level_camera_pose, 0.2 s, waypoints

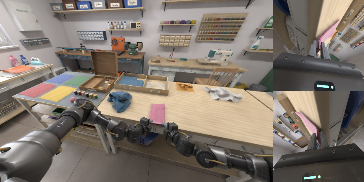R 194 571 396, -22 46 86, -11 87 -49, 15. L 105 571 418, 58 46 68, 12 -86 49, 15. Base. Camera 1450, 0 57 82, 100 0 0
R548643349478546586489587451015 L526643354558546568512414549015 B500500500

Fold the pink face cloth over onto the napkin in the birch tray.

R548643349478546586489587451010 L526643354558546568511414549010
